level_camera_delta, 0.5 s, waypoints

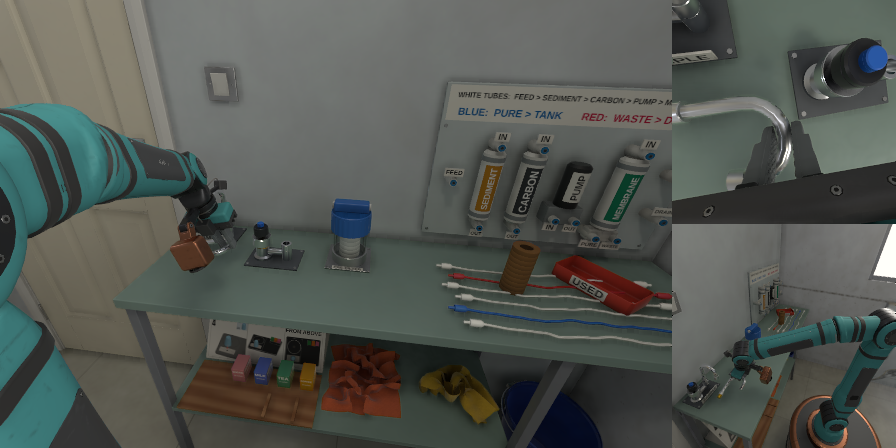R -276 430 686, 23 94 27, 97 -21 -7, 17. Camera 501, 1 47 88, 100 -3 0

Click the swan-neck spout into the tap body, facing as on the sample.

R580426452488497425483
